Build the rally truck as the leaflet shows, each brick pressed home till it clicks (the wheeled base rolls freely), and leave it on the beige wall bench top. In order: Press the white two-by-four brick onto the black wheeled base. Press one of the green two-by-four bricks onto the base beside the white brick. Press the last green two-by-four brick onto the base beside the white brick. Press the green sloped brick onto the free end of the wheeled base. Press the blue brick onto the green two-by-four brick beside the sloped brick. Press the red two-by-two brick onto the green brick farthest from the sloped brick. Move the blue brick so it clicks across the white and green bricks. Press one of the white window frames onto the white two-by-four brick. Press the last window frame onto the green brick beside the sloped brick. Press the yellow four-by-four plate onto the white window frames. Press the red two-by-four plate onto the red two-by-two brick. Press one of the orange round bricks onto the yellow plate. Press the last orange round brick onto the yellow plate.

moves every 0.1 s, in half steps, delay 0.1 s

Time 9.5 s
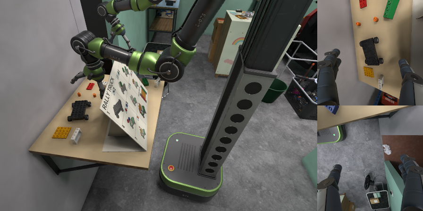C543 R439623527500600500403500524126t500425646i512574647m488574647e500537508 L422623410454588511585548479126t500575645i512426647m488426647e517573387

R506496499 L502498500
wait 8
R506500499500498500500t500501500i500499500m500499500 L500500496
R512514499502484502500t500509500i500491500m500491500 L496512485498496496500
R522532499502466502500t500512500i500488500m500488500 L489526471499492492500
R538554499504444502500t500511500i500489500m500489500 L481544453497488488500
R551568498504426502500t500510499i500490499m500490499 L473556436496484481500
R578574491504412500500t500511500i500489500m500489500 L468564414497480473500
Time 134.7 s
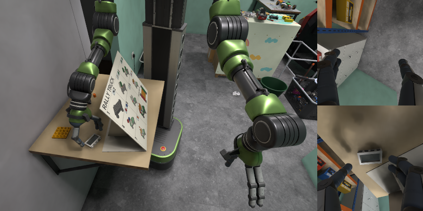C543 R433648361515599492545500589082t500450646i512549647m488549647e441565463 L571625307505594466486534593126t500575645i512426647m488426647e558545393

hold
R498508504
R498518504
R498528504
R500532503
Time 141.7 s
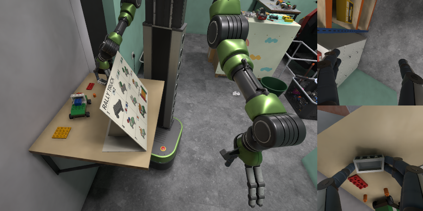C543 R417656473492598484590500455066t500457645i512540646m488540647e460554543 L571625307505594466486534593126t500575645i512426647m488426647e558544393

Rt500493500i500513500m500509500
Ri500512500
Ri500508500
Ri500500501
Ri500497500
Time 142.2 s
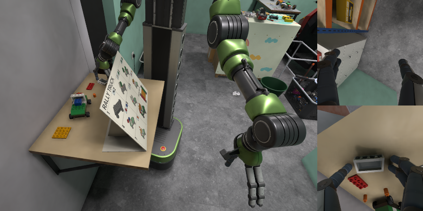C543 R417656473492598484590500455084t500450645i512553647m488549647e460554543 L571625307505594466486534593126t500575645i512426647m488426647e558544392

Ri500495500
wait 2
R498498501506498498500
R499496498512496493500
R497492497521496488500
R496490495527496483500
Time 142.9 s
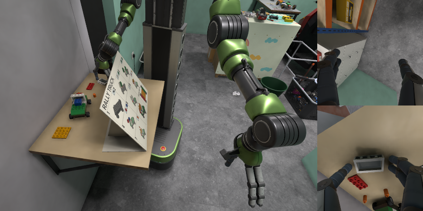C543 R417655473494599487590500456082t500450645i512549647m488549647e461554542 L571625307505594466486534593126t500575645i512426647m488426647e558544392

R495490494533496481500
R493492495535494480500
R495492494535494480500
R493494495535494480500
R495494494535494480500
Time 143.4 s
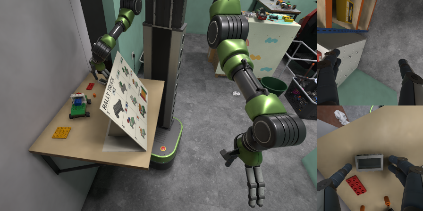C543 R417654472509599513591497460082t500450645i512549647m488549647e460562528 L571625307505594466486534593126t500575645i512426647m488426647e558544393

R493496495535494480500
R495498494535494480500
R495498494535494480500
R495500494535494480500
R495500494535494480500
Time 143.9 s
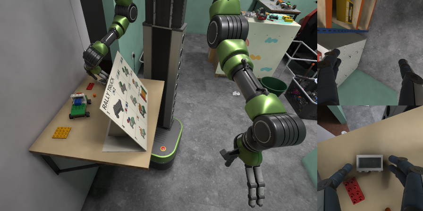C543 R416653471521591536592494462082t500450645i512549647m488549647e455567516 L571625307505594466486534593126t500575645i512426647m488426647e558544393

R495502494535494480500
R495502494533494481500
R495504497529496485500
R496502498521496488500
hold
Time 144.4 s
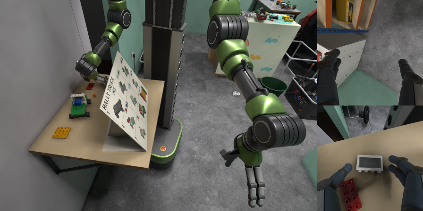C543 R416653470531575559593489464082t500450645i512549647m488549647e447570501 L571625307505594466486534593126t500575645i512426647m488426647e558544393

hold
hold
R500500503500500500500
hold
hold
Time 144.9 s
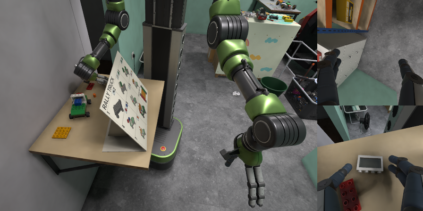C543 R415653470533571563593489465082t500450645i512549647m488549647e446570498 L571625307505594466486534593126t500575645i512426647m488426647e558544393

R498506501500502500500
R498510501
R498512501
R498510501
R498508501
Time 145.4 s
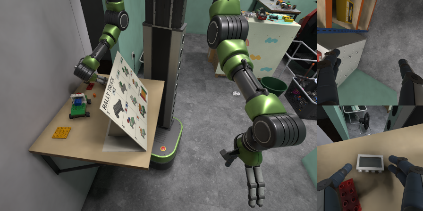C543 R415654470533571563593489464082t500450645i512549647m488549647e446570497 L571625307505594466486534593126t500575645i512426647m488426647e558544393

hold
hold
Rt500505500i500496500m500496500
Rt500513500i500488500m500488500
Ri500488500
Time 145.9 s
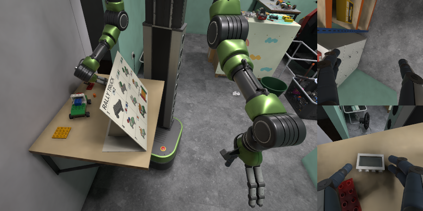C543 R415655470533571563593489464074t500454645i512545647m488545647e445570496 L571625307505594466486534593126t500575645i512426647m488426647e558544393

Rt500507500i500494500m500494500
Rt500504500i500497500m500497500
Rt500507499i500495499m500495499
Rt500509499i500493499m500493499
Rm500493499
Rt500508499i500495500m500489499
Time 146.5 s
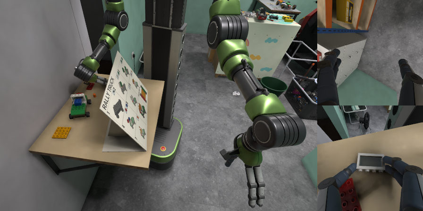C543 R415655470533571563593489464056t500463645i512534646m488539647e445570496 L571625307505594466486534593126t500575645i512426647m488426647e558544393

Rt500508499i500496500
Rm500488499
Rt500508499i500498500
hold
hold
R501486502
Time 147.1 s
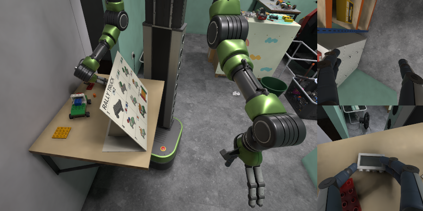C543 R415655470533571562593489464053t500464645i512529646m488539647e445570496 L571625307505594466486534593126t500575645i512426647m488426647e558544393

R501474502497500503500
R504460499479496509500
R509452498460492517500t500507499m500489499
R513448497437488527500
R517448499421488536500i500501500
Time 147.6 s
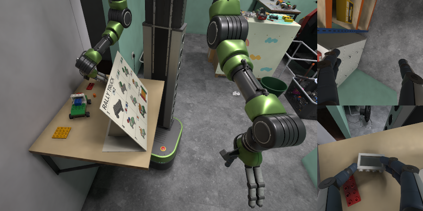C543 R416648469524585548595491470053t500464645i512529646m488539647e451568511 L571626307505594466486534593126t500575645i512426647m488426647e558544393

R519454508413494539500m500488499
R517464512411500539500
R511486501418512538500
R503506485426524536500
R497520471434532536500t500508499i500499500m500487498
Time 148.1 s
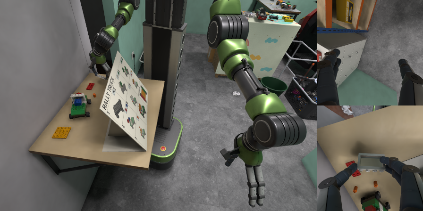C543 R419643467495599489595502469053t500464645i512529646m488539647e455553545 L571625308505594466486534593126t500575645i512426647m488426647e558544392

R496524470441530535500
R496522473448528534500
R496518475452524533500m500489499
R497518474455524531500
R500522474458522531500t500507499m500490499
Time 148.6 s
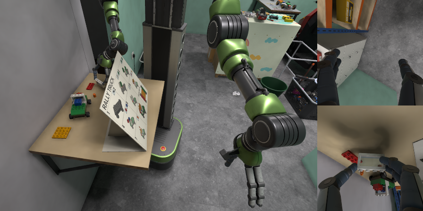C543 R417647461468586459586508450053t500464645i512529646m488539647e427553544 L570625307505594466486534593126t500575645i512426647m488426647e558544392

R502526480468518524500t500506499i500501500
R504526489481510515500
R503520497
Rm500488498
Rt500507499i500499500m500487498
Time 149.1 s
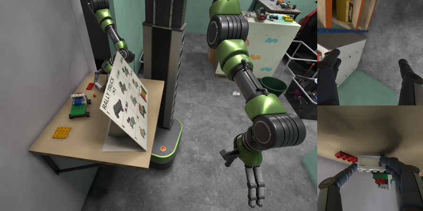C543 R417652457453572449580510441053t500464645i512529646m488539647e415559527 L571625307505594466486534593126t500575645i512426647m488426647e558544393

Rt500508499
hold
Rm500489499
Rt500505499m500493499
Rt500501500m500498500
Rt500499500i500501500m500501500
Rt500497500i500503500m500502500
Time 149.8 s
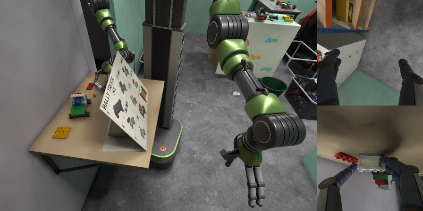C543 R417652457453572449580510441055t500463645i512529646m488541647e415559527 L571625307505594466486534593126t500575645i512426647m488426647e558544393

Rt500496500i500505500m500503500
Rt500495500i500507500m500504500
Rt500497500i500510500m500503500
Ri500508501m500499500
Rt500497501i500508501m500501500
Rm500499500
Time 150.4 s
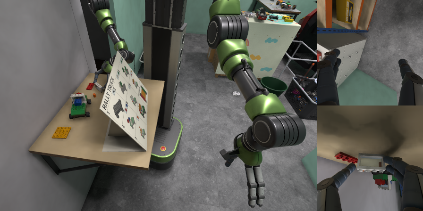C543 R417652457453572449580510441066t500458645i512539646m488543647e415559527 L571625307505594466486534593126t500575645i512426647m488426647e558544393

Rt500497500m500501500
Rt500499500
Rt500494500i500506500m500506500
Ri500506500
hold
hold
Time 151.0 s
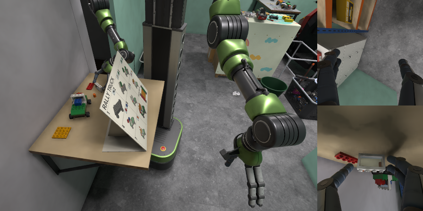C543 R417652457453572449580510441080t500451646i512547647m488548647e415559527 L571625307505594466486534593126t500575645i512426647m488426647e558544393

R500496503
R500484503
R500470503
R501452504503500497500
R503444510508498491500
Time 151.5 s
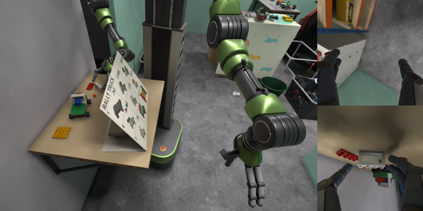C543 R417647457454573450580510441082t500450646i512549647m488549647e414557529 L571625307505594466486534593126t500575645i512426647m488426647e558544393

R505448522521494478500
R508458532532492466500
R509468534537492460500
R509474531537494460500
R507482525535496461500
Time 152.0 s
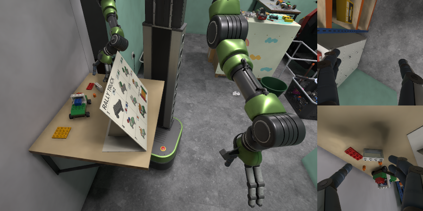C543 R419639463475591466584503446082t500450646i512549647m488549647e430551548 L570625307505594466486535593126t500575645i512426647m488426647e558544393

R505486522534498462500
R500492510535502464500
R492502483535514467500
R482510458533524474500
R476516445524528486500
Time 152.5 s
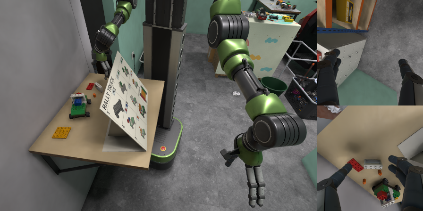C543 R420638464497599489582496442082t500450646i512549647m488549647e454555543 L571625307505594466486534593126t500575645i512426647m488426647e558544392

R476516448516524497500
R480518462508518501500
R485514479506510501500
R494510492502506499500
hold
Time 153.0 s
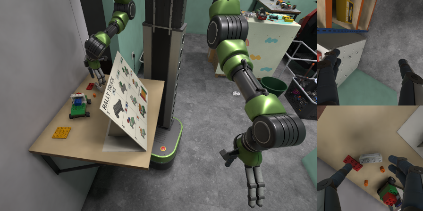C543 R415642455500600500572500431082t500450646i512549647m488549647e453565523 L571625307505594466486534593126t500575645i512426647m488426647e558544393

hold
R498500501500500500500
hold
hold
Rt500498500i500503500m500502500
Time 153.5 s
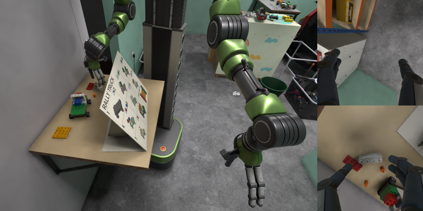C543 R415642455500600500572500430082t500450646i512549647m488549647e453565523 L571625307505594466486534593126t500575645i512426647m488426647e558544393

Rt500491501i500510501m500509501
Rt500484501i500518501m500517501
Rt500479500i500519500m500520500
Ri500514499
Rt500490499i500509499m500509499
Rt500496499
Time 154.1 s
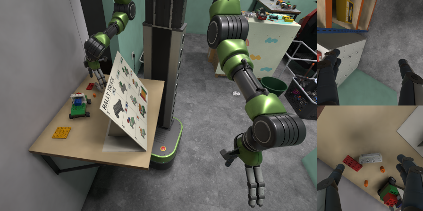C543 R415642455500600500572500430126t500427646i512571647m488571647e453565523 L571625307505594466486534593126t500575645i512426647m488426647e558544393

hold
Rt500501500i500499500m500499500
Rt500510500i500490500m500490500
Rt500512500i500488500m500488500
Rt500511499i500489499m500490499
Rt500510499i500490499m500490499
Rt500511500i500489500m500489500
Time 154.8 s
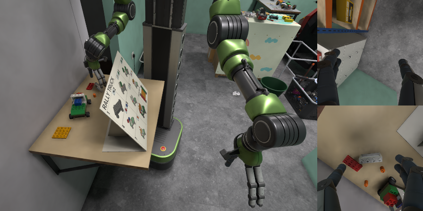C543 R415642455500600500572500430106t500438646i512561647m488561647e453565523 L571625307505594466486534593126t500575645i512426647m488426647e558544393

Rt500512500i500488500m500488500
Rt500512500i500488500m500488500
Rt500502500i500498500m500498500
Rt500501500i500499500m500499500
Rt500501500i500499500m500499500
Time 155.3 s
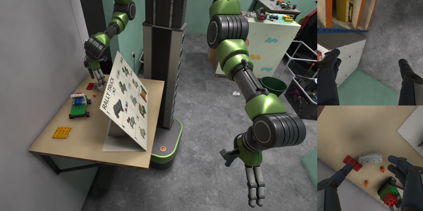C543 R415642455500600500572500430081t500450646i512548647m488548647e453565523 L571625307505594466486534593126t500575645i512426647m488426647e558544393

Rt500506500i500495500m500495500
Rt500501500i500499500m500499500
Rt500501500i500499500m500499500
Rt500505500i500496500m500496500
Rt500501500i500499500m500499500
Rt500504500i500496500m500496500
Rt500499500i500501500m500501500
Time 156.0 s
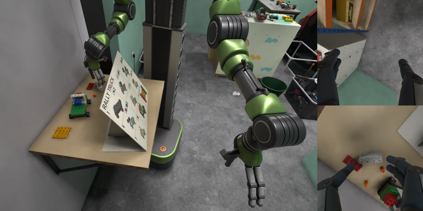C543 R415642455500600500572500430071t500455646i512544647m488544647e453565523 L571625307505594466486534593126t500575645i512426647m488426647e558544393

Ri500501500m500501500
Ri500501500m500501500
hold
R500504503
R498514501
R498528501500498500500
R500540500
R500548500500498500500
R500550500
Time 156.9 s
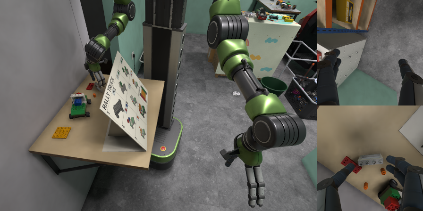C543 R415647455500600500572500431072t500455646i512544647m488544647e452565521 L571625307505594466486534593126t500575645i512426647m488426647e558544393

R498544501
R500536503
R500526503
hold
R500506503
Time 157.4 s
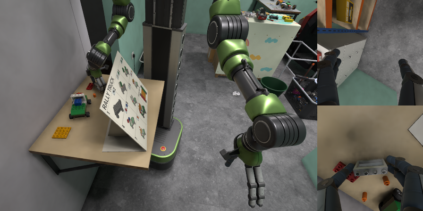C543 R415656455500600500572500431072t500455646i512544647m488544647e452566519 L571625307505594466486534593126t500575645i512426647m488426647e558544393

hold
Rt500501498i500498498m500498498
Rt500505493i500495493m500495493
hold
Rt500504493i500496493m500496493
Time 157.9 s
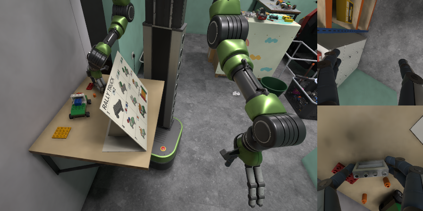C543 R415656455500600500572500431062t500460641i512539641m488539641e452566519 L571625307505594466486534593126t500575645i512426647m488426647e558544393

Rt500504493i500496493m500496493
Rt500499500i500495493m500495493
Rt500502501i500499501m500499501
Rt500505501i500499503m500499503
Ri500500504m500500504
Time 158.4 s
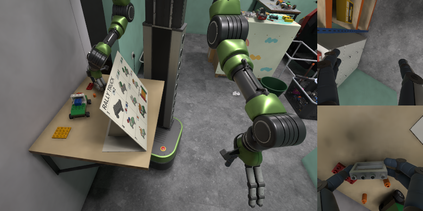C543 R415656455500600500572500431060t500460638i512537637m488537637e452566519 L571625307505594466486534593126t500575645i512426647m488426647e558544393

Rt500506498i500497500m500497500
Rm500496498
Rt500504498i500495498m500495498
hold
hold
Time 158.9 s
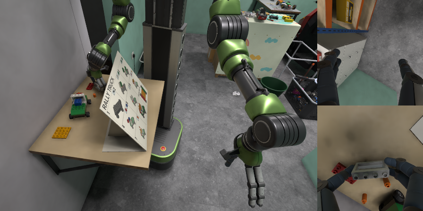C543 R415656455500600500572500431059t500461636i512537638m488537637e452566519 L571625307505594466486534593126t500575645i512426647m488426647e558544393

R498498501
R498494501
R498484501
R500474500500498500500
R499460493500492500500
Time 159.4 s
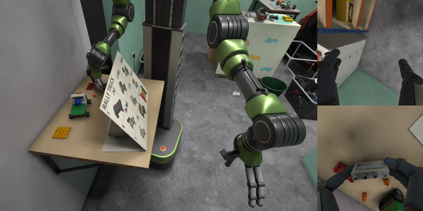C543 R415655455500600500573500431059t500461636i512537637m488537637e452566519 L571625307505594466486534593126t500575645i512426647m488426647e558544393

R498448478500484500500
R496438457500470500500
R493432434499458498500
R487428410500448500500
R483426396500442500500
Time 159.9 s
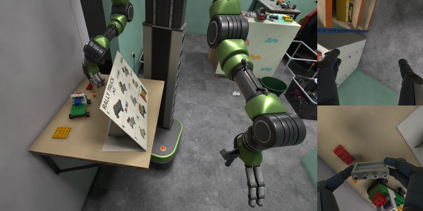C543 R414641444500600500587500450059t500461636i512537637m488537637e450567517 L571625307505594466486534593126t500575645i512426647m488426647e558544393

R480426385500442500500
R474432382500444500500
R470448377500444500500
R468468377500442500500
R468494387500444500500
